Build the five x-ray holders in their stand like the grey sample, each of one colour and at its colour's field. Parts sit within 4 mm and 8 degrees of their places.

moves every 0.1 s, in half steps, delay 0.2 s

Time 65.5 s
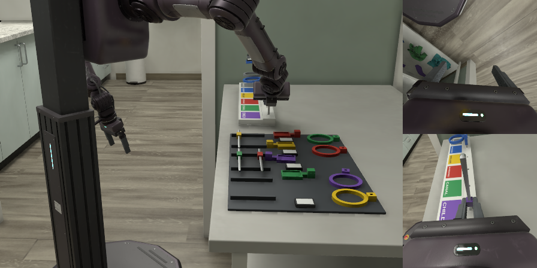C518 R554598630506557582600500492013e516511522 L414662696522596520434500575110e364539726

R499514499
hold
hold
R499502499499500499523
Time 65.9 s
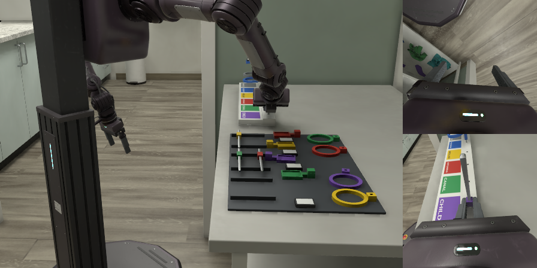C518 R554602630506556582600500492013e518513524 L414662696522596519434500575110e364539726

hold
hold
hold
hold
hold
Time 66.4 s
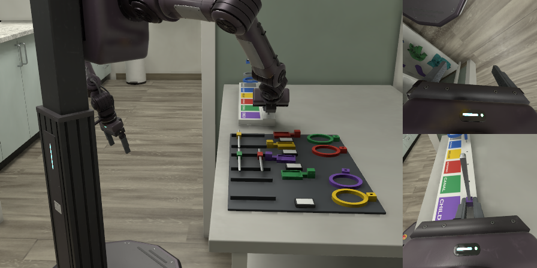C518 R554602630507557582600499492021e518513524 L414662696522596519434500575110e364539726

R495490490
R496478472
R499470448499500501500
R505470423496502502500
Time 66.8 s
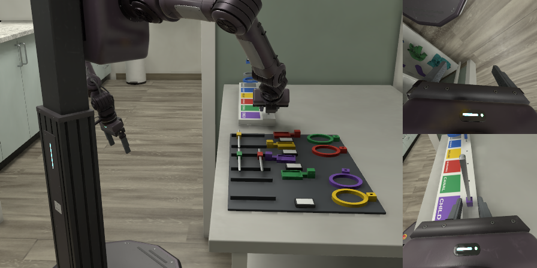C518 R554602630507557582600499492036e517512523 L414662696522596519434500575110e364539726

R513478409490504502500
R523490399487506502500e461466478
R530498394486506503500e464472480
R533500394485506502500e470474486
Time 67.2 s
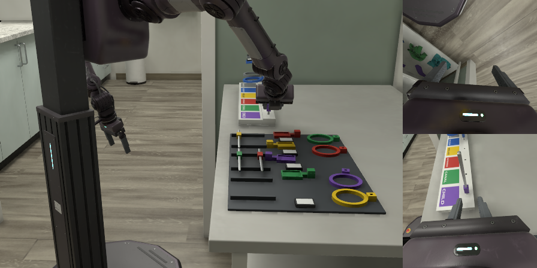C518 R555596614508560579600500490036e510503517 L414662696522596520434500575110e364539726

R533500394485508502500
R533500394486508503500
R534500395486506503500
R537500395485506502500
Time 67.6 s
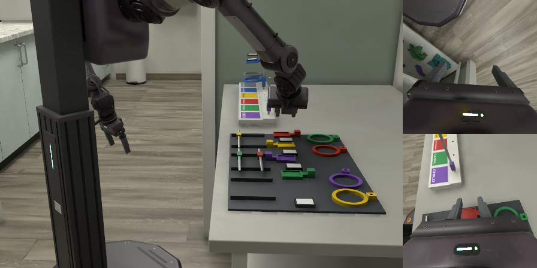C518 R562596591511569572599500485036e502497514 L414662696522596519434500575110e363539726

R537500395486506503500
R537500395487506502500
R537500395487506502500e509504502
R535500397487506502500e513510504
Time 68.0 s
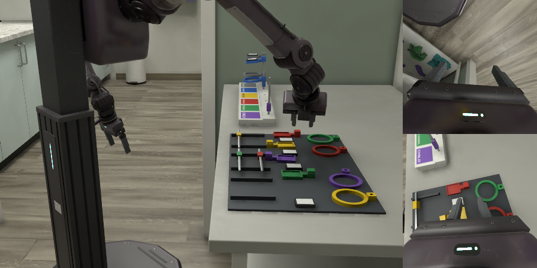C518 R571597567512576564598501480036e501493514 L414662696522596519434500575110e363539726

R537502398489506500500
R534506398487504502500 L499500499
R531508398489504500500
R524514400490504502500
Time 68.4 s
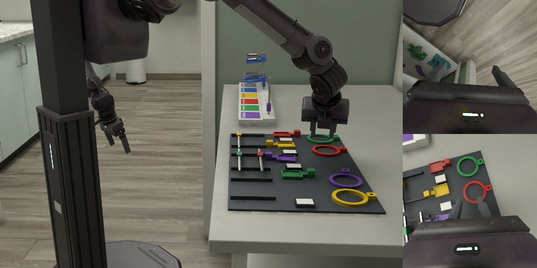C518 R579597544513582556597501476036e503494515 L414662696522596520434500575110e364539726

R518516413492504500500
R510514436494504500500
R503508462
R501502484
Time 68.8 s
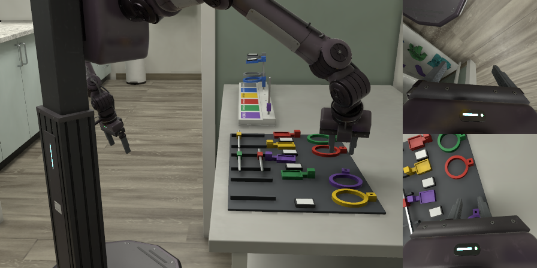C518 R585600523514586549596500473036e510499518 L414662696522596520434500575110e364539726

R499500499499500499500
hold
hold
R499516499
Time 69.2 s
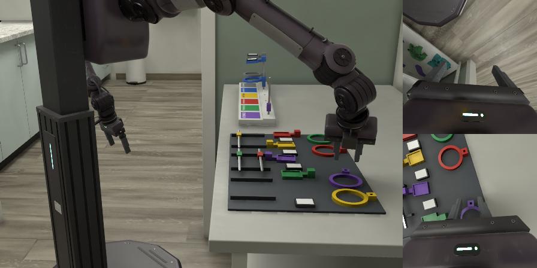C518 R586602518514586548596500472036e511501518 L414662696522596519434500575110e364539726

R499536499
R499542499
R499532499
R497516500
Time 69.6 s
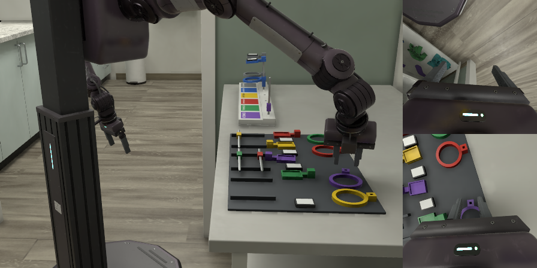C518 R586606518514587548596500472036e512504519 L414662696522596520434500575110e364539726

hold
R496498502
R499498501500500500464
R499498501
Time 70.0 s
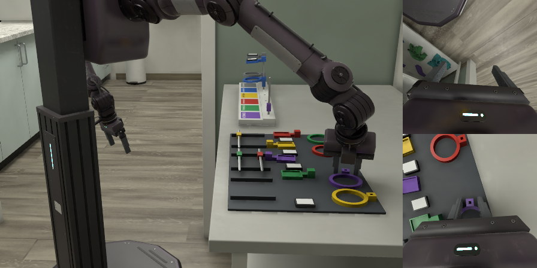C518 R586611517514587548596500472036e513507520 L414662696522596519434500575110e364539726

hold
hold
hold
hold
